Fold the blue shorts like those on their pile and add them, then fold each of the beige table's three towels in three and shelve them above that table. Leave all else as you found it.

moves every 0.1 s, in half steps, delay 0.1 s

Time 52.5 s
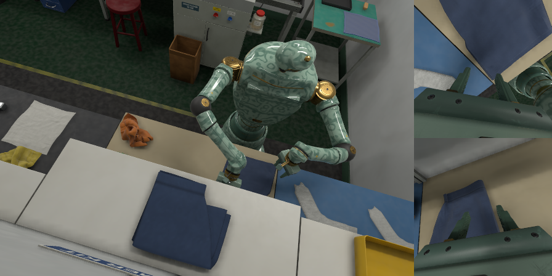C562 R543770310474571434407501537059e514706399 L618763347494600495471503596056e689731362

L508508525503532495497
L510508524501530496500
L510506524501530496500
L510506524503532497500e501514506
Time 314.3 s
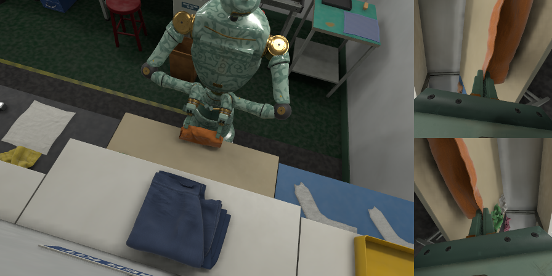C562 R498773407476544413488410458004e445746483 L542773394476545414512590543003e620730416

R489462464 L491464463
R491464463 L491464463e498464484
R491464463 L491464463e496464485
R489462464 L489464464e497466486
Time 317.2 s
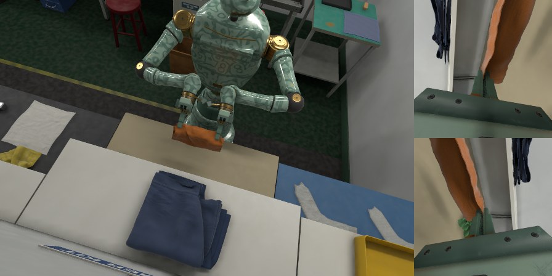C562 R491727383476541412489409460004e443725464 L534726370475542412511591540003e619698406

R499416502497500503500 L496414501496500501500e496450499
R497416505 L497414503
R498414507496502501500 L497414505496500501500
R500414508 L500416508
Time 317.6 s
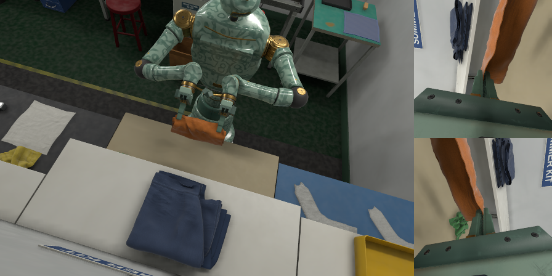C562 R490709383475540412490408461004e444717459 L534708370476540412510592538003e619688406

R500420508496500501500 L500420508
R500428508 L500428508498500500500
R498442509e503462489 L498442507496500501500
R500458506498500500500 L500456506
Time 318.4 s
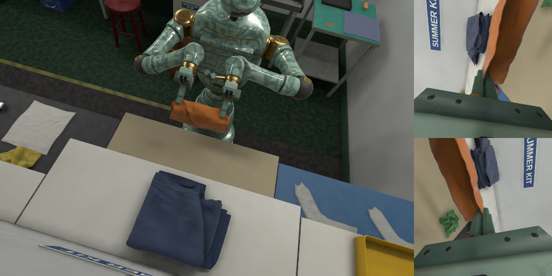C562 R490685385475537411490407464004e447705453 L534685372475537411510593536003e617676408

hold
hold
hold
hold
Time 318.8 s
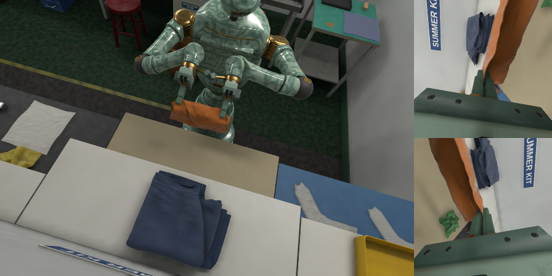C562 R490685385475537411490407464004e447705453 L534685373475537411510593536003e617676408

B502498500
B504494500
B507491500
R496500501 B510488500
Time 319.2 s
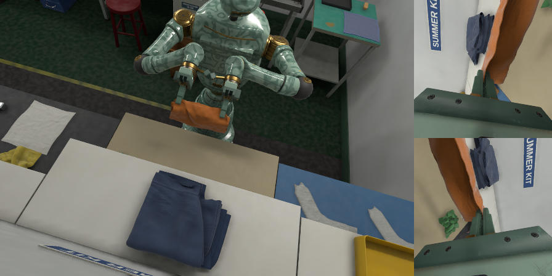C562 R489685385475537411491407464004e446705453 L533685372475537411510593536003e616676407

B513484500
B515481500
B517478500
B518476500
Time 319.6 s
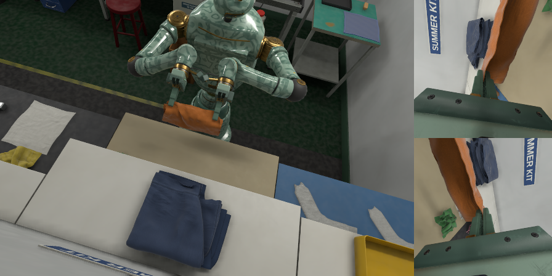C562 R480685381475537411490407464004e435705448 L523685368475537411510593536003e606676403

B520473500
B522471500
B524470500
B525469500
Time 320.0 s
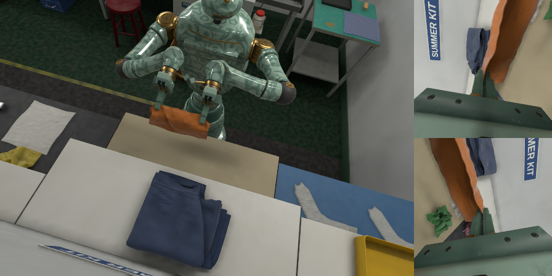C562 R468685377475537411490407464004e425705444 L512685364475537411510593536003e595676399

B526467500
B526466500
B526466500
B526466500
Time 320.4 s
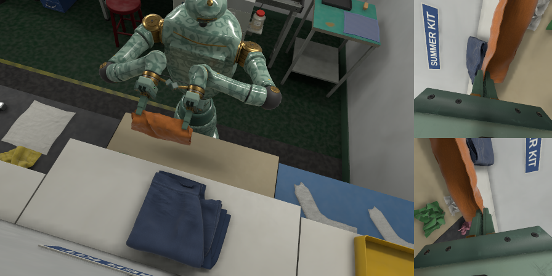C562 R452686370475537411490407464004e409705437 L495685357475537411510593536003e579676392

B526467500
B526468500
B525469500
B523470500
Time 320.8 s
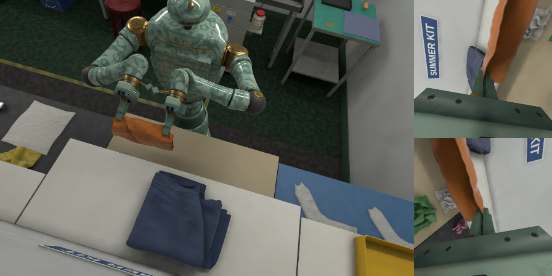C562 R435685363475537411490407464004e392705430 L478685350475537411510593536003e562676385

B521472500
B520474500
B519476500
B516479500
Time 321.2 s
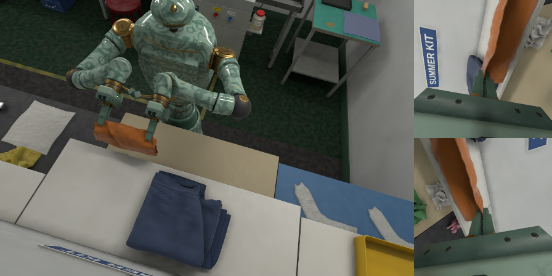C562 R420685357475537411490407464004e377705425 L464685344475537411510593536003e548676379

B514482500
B511486500
B509489500
B506492500
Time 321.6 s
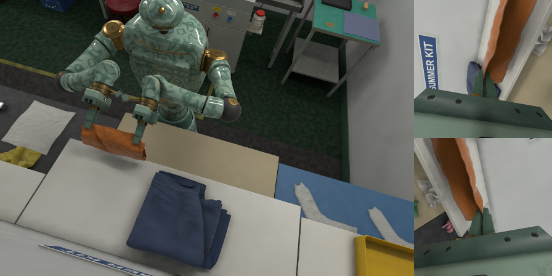C562 R411686353475537411490407464004e368705421 L454685340475537411510593536003e538676375

B504495500
hold
hold
hold
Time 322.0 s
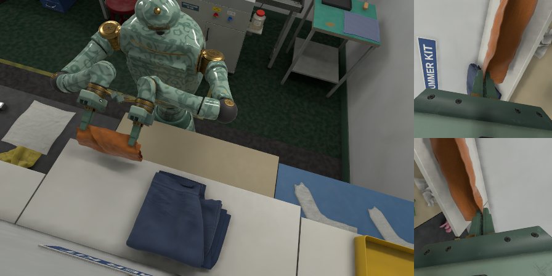C562 R408686352475537411490407464004e365705420 L452685339475537411510593536003e536676374

hold
hold
hold
hold
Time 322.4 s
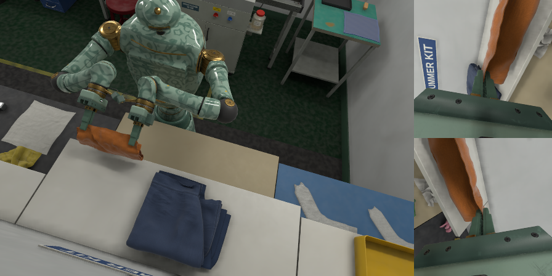C562 R408686352475537411490407464004e365705420 L452685339475537411510593536003e536676374

hold
hold
hold
hold
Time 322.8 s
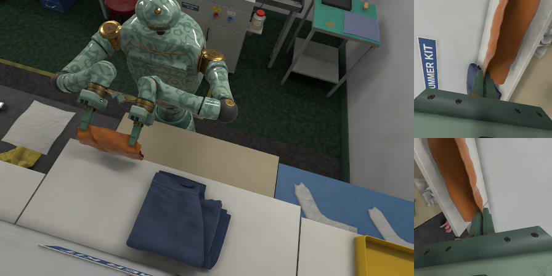C562 R408686352475537411490407464004e365705420 L452685339475537411510593536003e536676374

hold
hold
hold
hold
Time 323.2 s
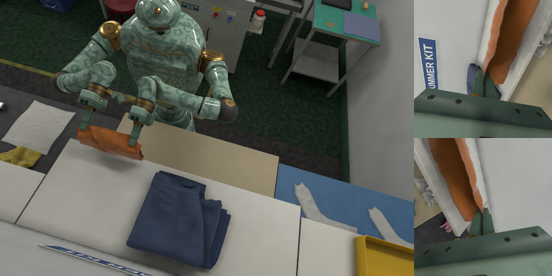C562 R408686352475537411490407464004e365705420 L452685339475537411510593536003e536676374

R493498487 L495498487
R487498472498500500500 L487498472498500500500
R478500456496500501500 L478500456496500501500
R473500445496500501500 L473500445
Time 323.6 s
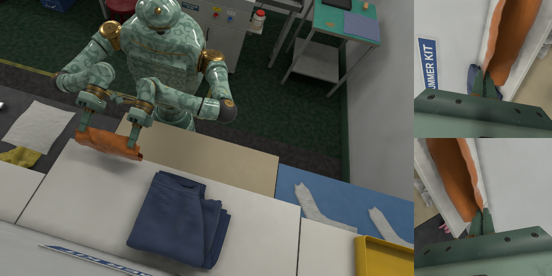C562 R407685349475537410490407464004e365705420 L451685336475537410510593536003e535676374

R469500436496500501500 L471500437496500501500
R468500432496500501500 L468500432494502501500
R470502429494500501500 L470502429492502502500
R471502429 L471502429
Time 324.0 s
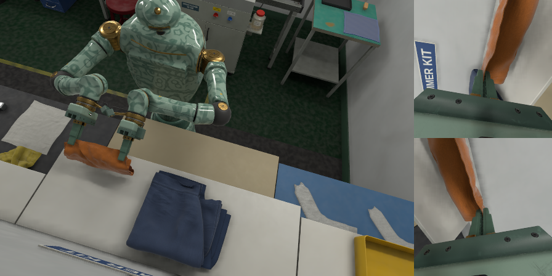C562 R401686336474535410491406466004e365705420 L445685323475535410509594534003e529680373

R473502428494498501500 L475502428494500501500e469504500
R477500427494498501500 L477500427494500501500e471504501
R479502425492500502500 L477500427492502502500e465504501
R479504425492500502500 L479504425493502504500e463510501
